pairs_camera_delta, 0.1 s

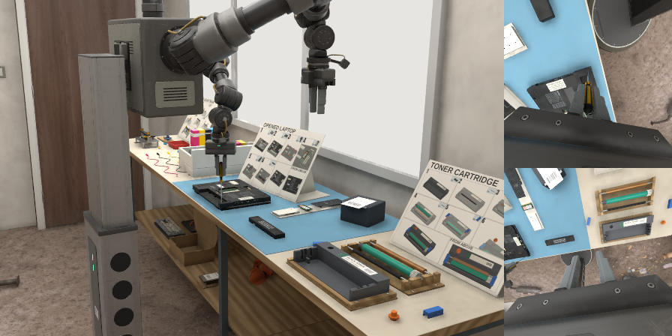R 194 -176 1616, 0 97 24, 48 21 -85, 30. L -117 17 2040, 0 97 23, -100 -2 8, 14. Base. Camera 1457, 0 -97 -24

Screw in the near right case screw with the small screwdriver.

R: position x=+0 y=+0 z=+1 | L: position x=+1 y=+2 z=+1 rotation rx=+0.0 ry=+17.0 rz=+4.2 grip=-14 | base forward=+0 left=+0 turn_left=+0.0
